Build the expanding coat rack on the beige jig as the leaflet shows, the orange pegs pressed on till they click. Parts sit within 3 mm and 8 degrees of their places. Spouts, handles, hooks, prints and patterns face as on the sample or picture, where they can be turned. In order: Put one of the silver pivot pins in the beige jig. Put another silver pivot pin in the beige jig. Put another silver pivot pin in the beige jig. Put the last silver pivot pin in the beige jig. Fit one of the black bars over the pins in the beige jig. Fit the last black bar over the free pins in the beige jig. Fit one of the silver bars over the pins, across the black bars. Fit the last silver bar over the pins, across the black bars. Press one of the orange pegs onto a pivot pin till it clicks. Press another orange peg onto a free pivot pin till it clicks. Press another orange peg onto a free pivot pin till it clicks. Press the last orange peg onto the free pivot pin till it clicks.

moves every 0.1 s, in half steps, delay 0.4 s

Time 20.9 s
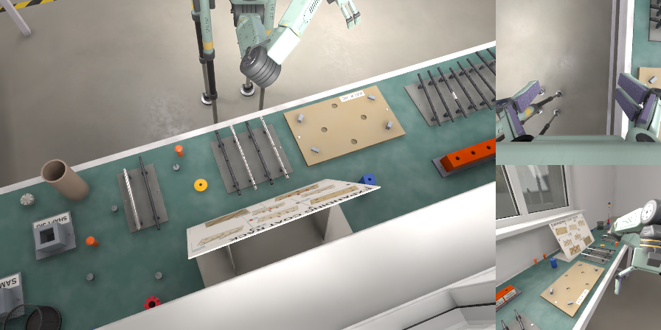C566 R586725498541590516538500407120e511708423

hold
B501498500
B504494500
B508487500
B513480500
B517474500
B520469500
B522465500
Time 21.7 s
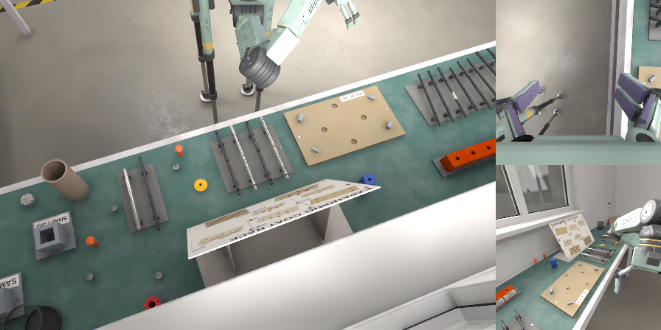C566 R584725495541590516538500407120e509708420

B524463500
B526460501
B526460501
B526459500
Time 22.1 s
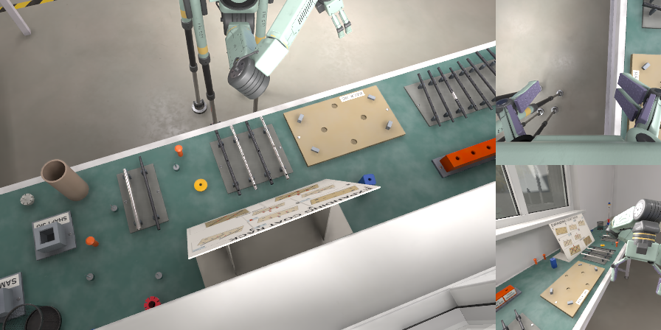C566 R574725484541590516538500407120e499708409

B525461500
B524462500
B521467500
B518471500
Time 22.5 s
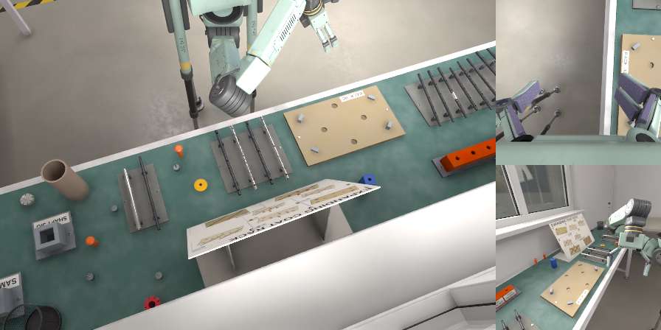C566 R561725468541590516538500407120e486708393

B516475500
B512481500
B508488500
B504495500
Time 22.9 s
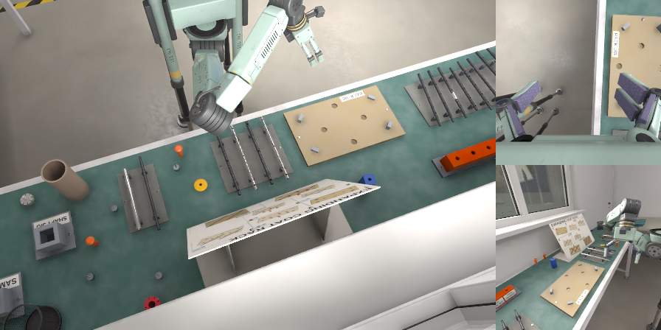C566 R549725454541590516538500407120e475708379

hold
hold
hold
hold
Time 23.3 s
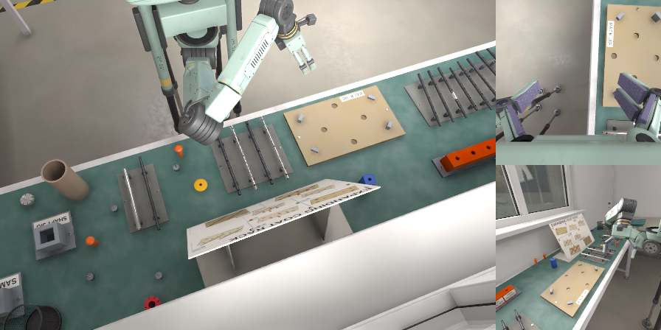C566 R545725449541590516538500407120e470709374

hold
R500500497
R502500489500506500500
R505500474500512500500
R508500457500520500500e466496498
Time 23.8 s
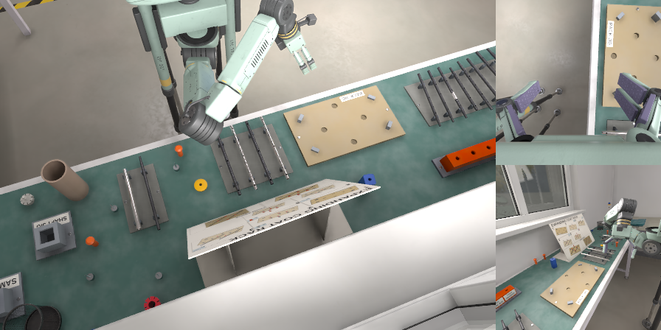C566 R545725449541590516538500407120e470708374

R506502438502526499500e448494501
R504502422503534500500e437492502
R503502406503540500500e430490507
R495502389500546500500e421490511
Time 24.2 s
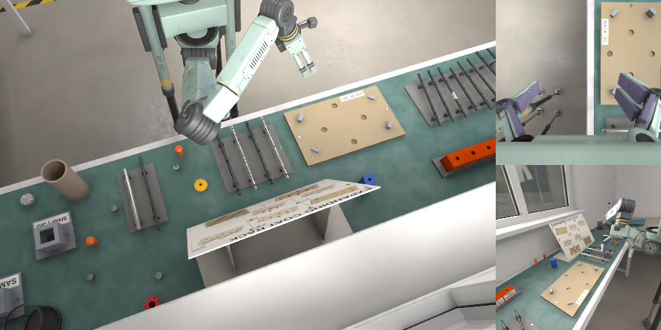C566 R546725443542590513530500404120e466708374

R484504375500552500500e412490515
R472504364499556498500e405488523
R456504356499558498500e399486532
R439506346499564498500e398486541
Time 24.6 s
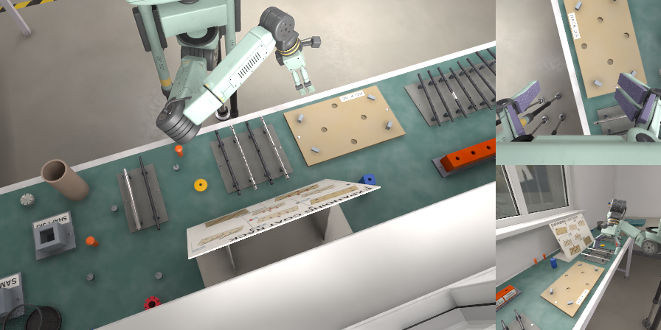C566 R546726423544590502501502400120e451707375

R420506348499564498500e401486548
R401506349497566500500e402486555
R384506357497566500500e408484563
R375506371496564501500e419484565
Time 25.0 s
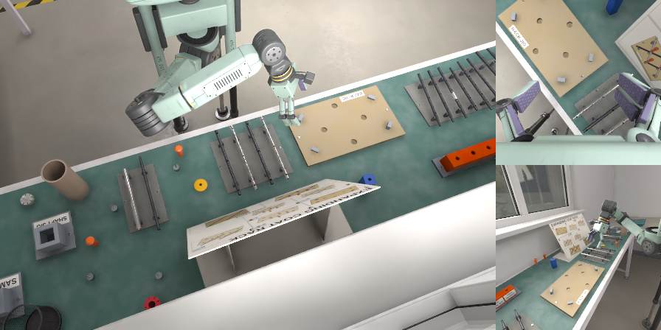C566 R537727392542589483459502409120e430704381

R363506382496562501500e422486570
R357506397496558501500e429486572
R358506416496554501500e440488570
R364506434496548501500e450490567
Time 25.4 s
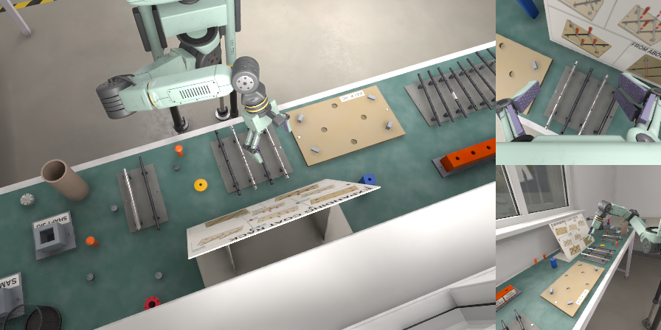C566 R513728361529589465421502439120e410702394

R372504448496544501500e458492561
R390502462497538502500e468488554
R408502473497530502500e478488544
R430502482497522502500
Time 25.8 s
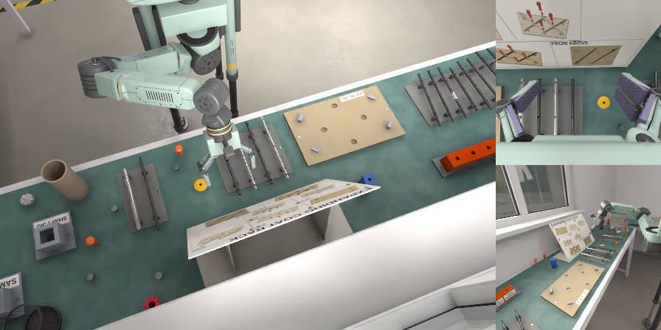C566 R483730342513588454403502475120e396700409

R453502490498516501500
R475502496
hold
hold
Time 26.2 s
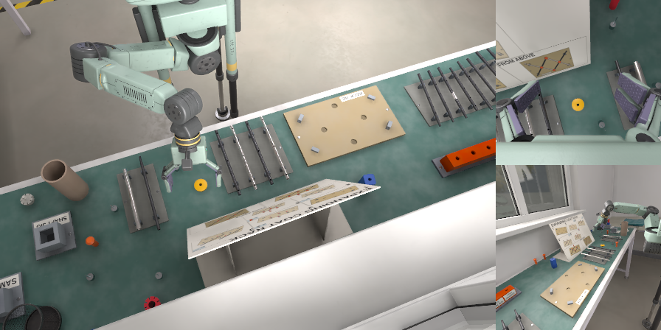C566 R462730336502587450400501498120e391699418

hold
hold
hold
hold
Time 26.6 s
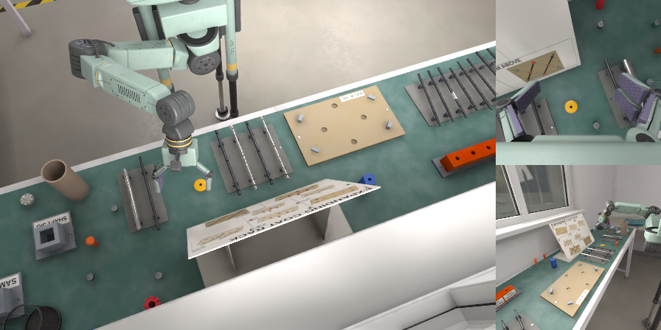C566 R459730335500587450400500501120e390699420

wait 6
R482500486498504501494e497516492
R462502469498508501482e491536484
R440506452500510500500e490534487
R426506440498512501473
R417506435497514500500
R416506433497514500476
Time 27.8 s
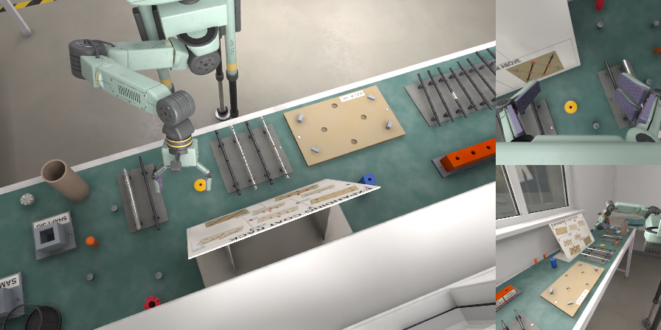C566 R456730333498586450400500503118e389703418

R414506434498514501500
R414504434497514502482
R416504433496514501500
R412506431496514501478
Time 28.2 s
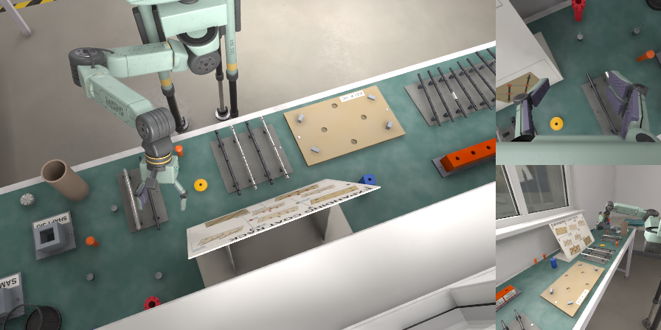C566 R440732321494586450401500512087e388706417

R416508433497514502500
R416508433497516502480
R416510433496516501500
R417514435496514501480
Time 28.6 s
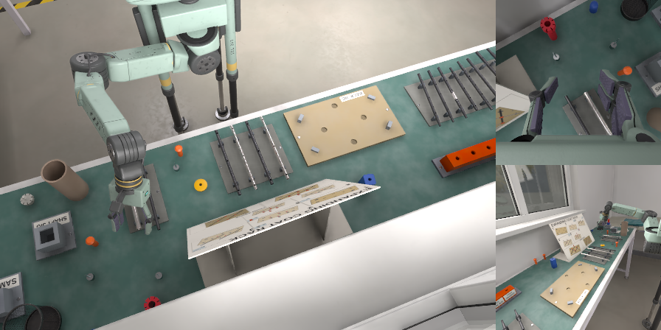C566 R421733306489586450403500522062e389708413

R420522435497512502500
R431528444497508502500
R457532465
R480532483
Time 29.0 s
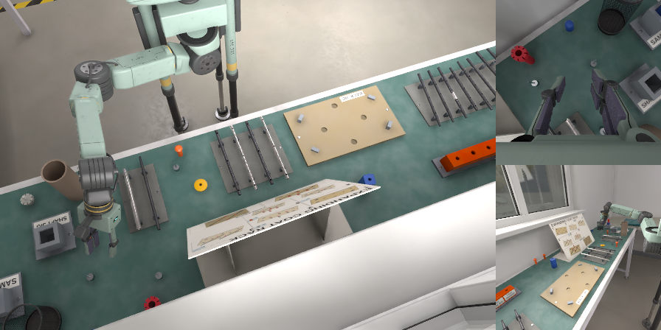C566 R403735292483585450406500533037e394711405

R495526494
R500520497
R500510500
hold
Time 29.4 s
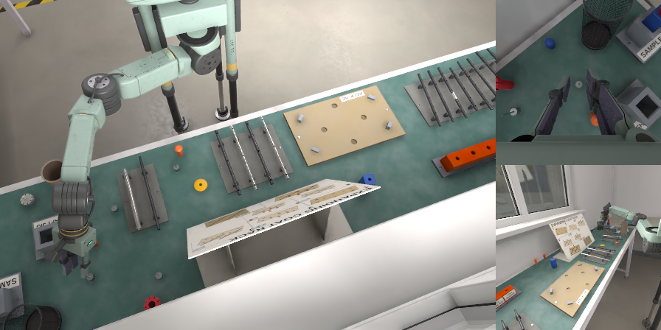C566 R391742282480584450407500537028e398715400

hold
hold
R502522499500500500493
R502546496500500500489
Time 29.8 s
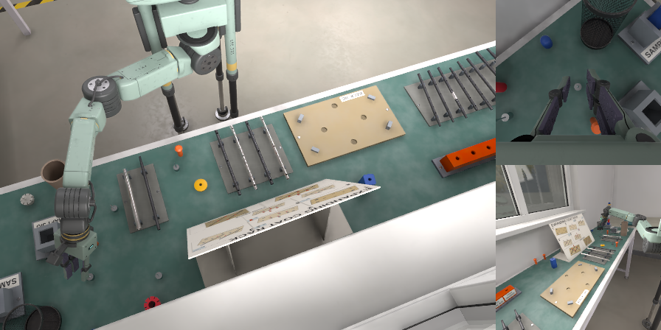C566 R390745282480584450407500537028e397716400

R500556497
R499550498
R500538500
R500526500
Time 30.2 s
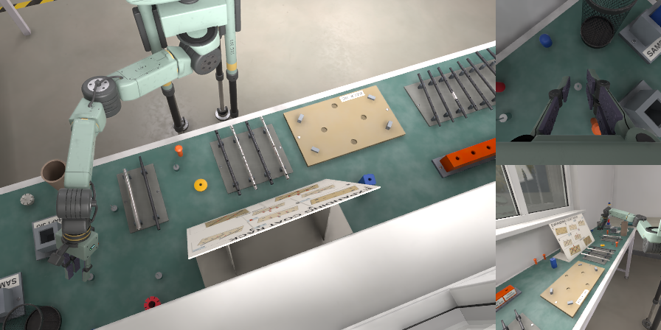C566 R391750281480584450407500537024e396718400

R500512500
hold
hold
R500500500500500500483
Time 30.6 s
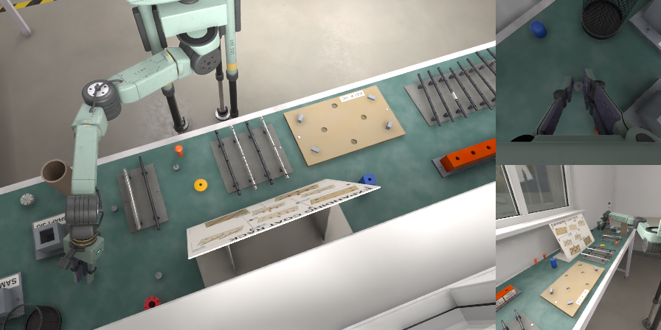C566 R390759281480584450407500537017e395722401

hold
hold
hold
hold
hold
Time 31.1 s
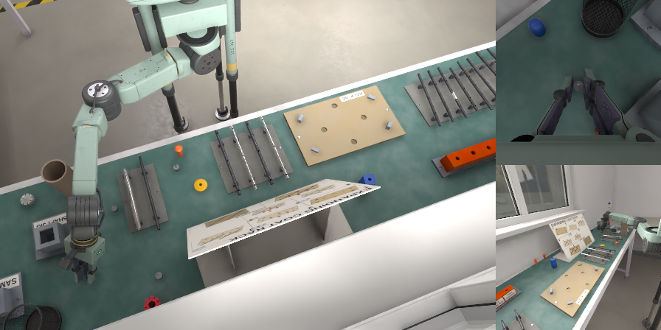C566 R390759281479584450407500537013e394723401

hold
hold
hold
hold
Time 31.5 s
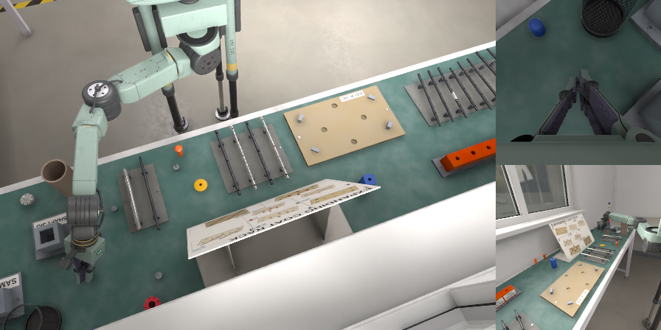C566 R390759281479584450407500537003e394723401

R501476502
R505450504500498500500
R519428516500488500500
R537422527500478500500
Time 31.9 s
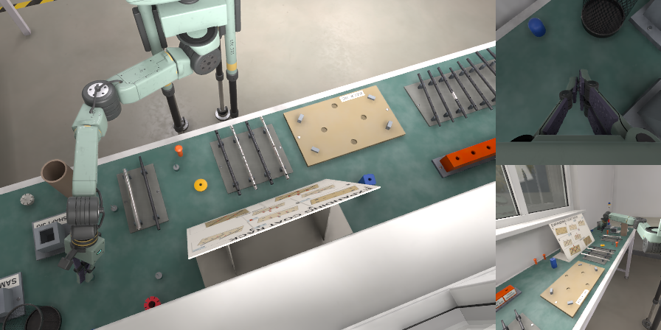C566 R390759281479584450407500537003e394723401

R557432543500474500500
R572446556502472499500
R581464562502472499500e474494539
R585478564502474499500
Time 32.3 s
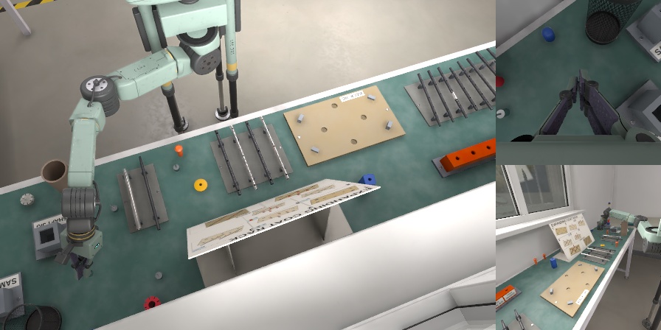C566 R395746284484584448404500529003e394716403

R586490566502476499500
R587494567502478499500
R588498569502478499500
R588502569502478499500
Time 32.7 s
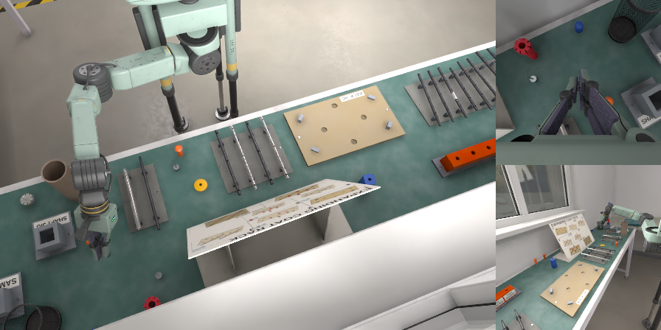C566 R411737297494584446401499510003e388714412

R586502566502478499500
R589502566502478499500
R587502567502478499500
R587502567502478499500
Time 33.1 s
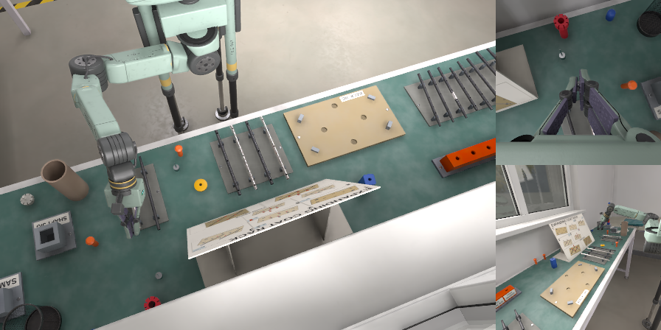C566 R430736312503584445400499494003e384713419

R588502569502478499500
R590502568502478499500
R590500568502478499500
R587500567502478499500
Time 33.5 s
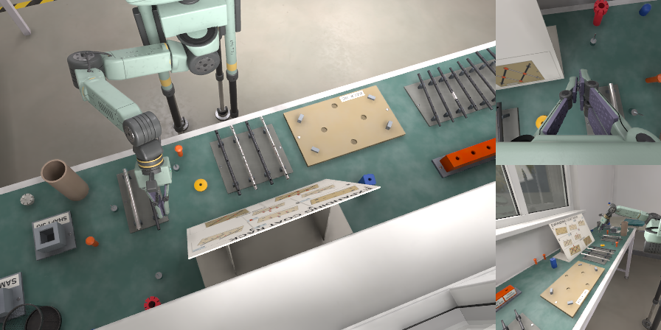C566 R449736326511584446403499478003e383713422

R587502567502478499500
R590500568500478497500
R590500568502478499500e519494469
R586500566502478499500
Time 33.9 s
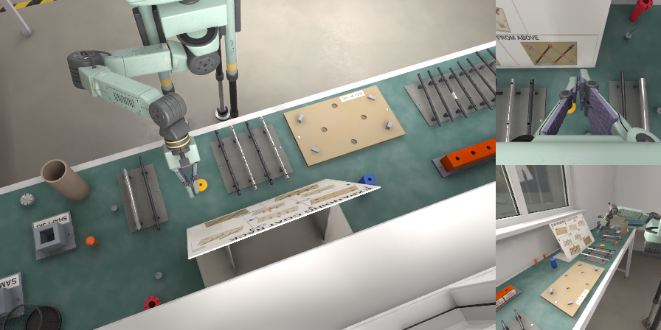C566 R468736341519584449407499463003e384712420

R587502567502478499500
R587500567502478499500
R587500567500478500500
R586500566500478500500
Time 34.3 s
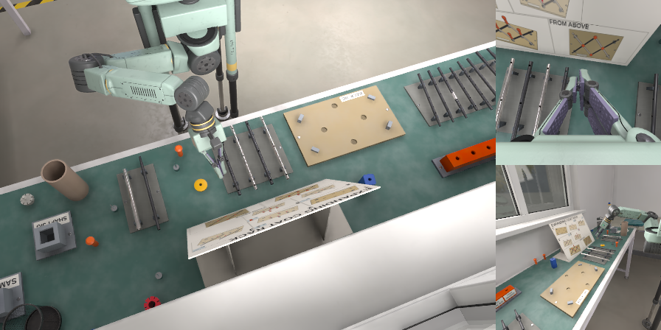C566 R487736356528584453415499448003e388709414

R586500566502478499500
R587500567502478499500e558478450
R586500566500480497500e568500434
R588500569500478497500e576500434
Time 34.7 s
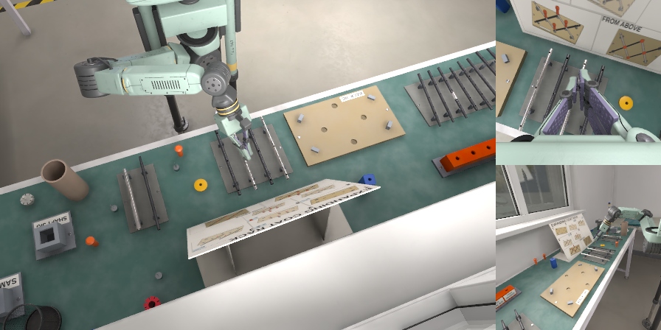C566 R506736370535584458424499435003e397703406

R586500569500478500500e587500436
R586498569500478500500e598500437
R587500567500478500500e605508440
R587500567502478499500e611510448
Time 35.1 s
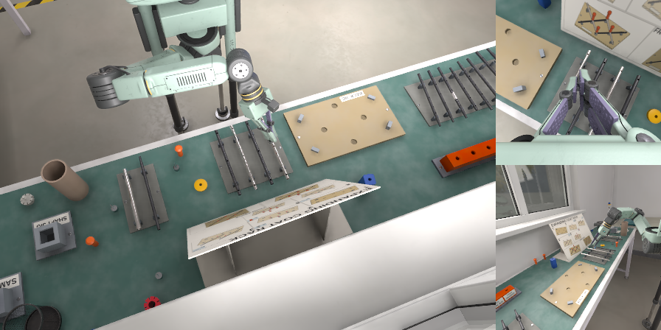C566 R525736385541584465435500424003e411701393

R588500569502478499500e609500462
R586500566499478498500e615510467
R584502567499478498500e614510476
R584506567502478499500e603498491
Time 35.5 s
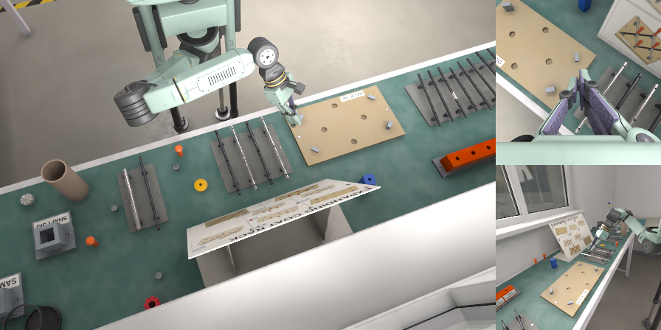C566 R544736400546584472448500414003e435701381

R586512569502476499500e607510493
R583522565499476498500e608532492
R574538557499484498500e596528499
R559550546
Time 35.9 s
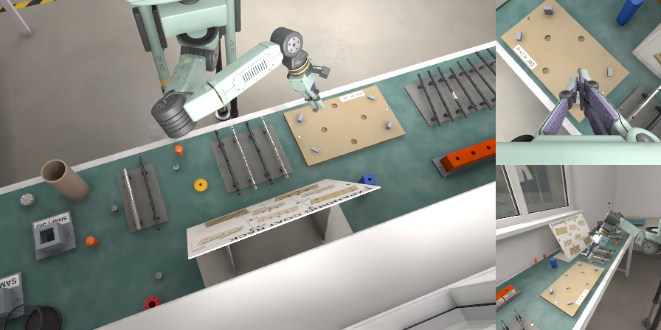C566 R563737415550584480463500407003e459701376

R535548527502498499500
R513544510
R500532500
R499520498
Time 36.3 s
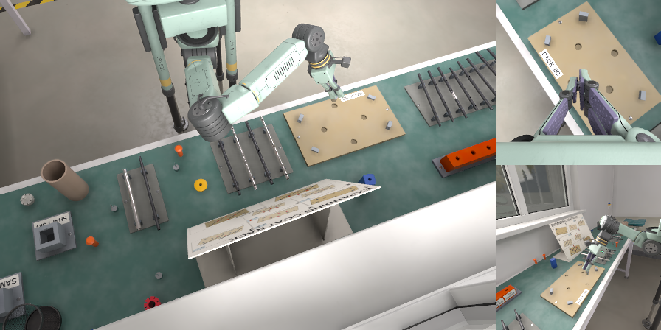C566 R578744427552584486474499403003e480706376

R499512498
hold
hold
hold
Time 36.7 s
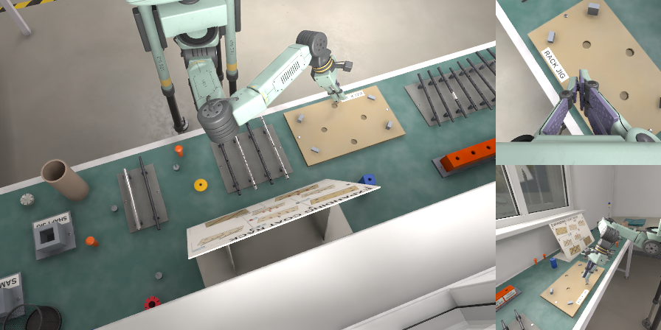C566 R580751429552584486475500403003e482708376

hold
R502514499
R502528499
R500528500
R498520501
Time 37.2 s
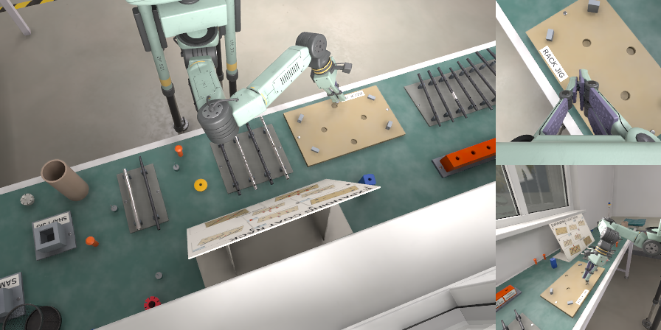C566 R580752429552584486475500403003e482708376

R500510500
R502506499
hold
hold
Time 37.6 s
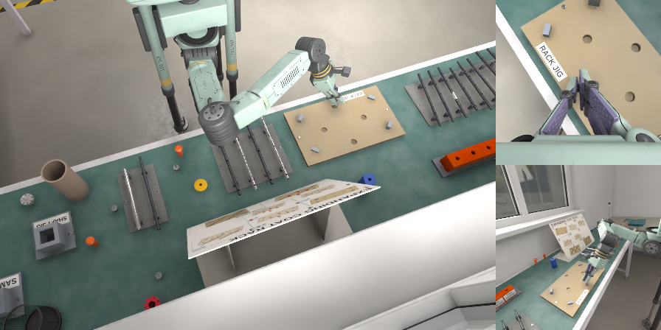C566 R580757429552584486475500403003e482711375

R499500498500500500510
R500500500500500500508
R500500500
hold
hold
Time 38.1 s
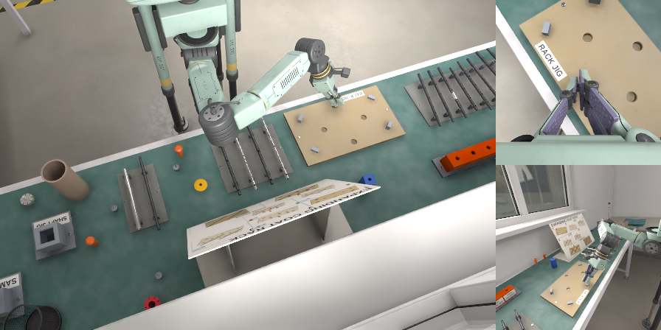C566 R580758429552584486475500403003e482711375

hold
R500476500
R496448498500502500504
R480426490500512500500
R461420477500522500505
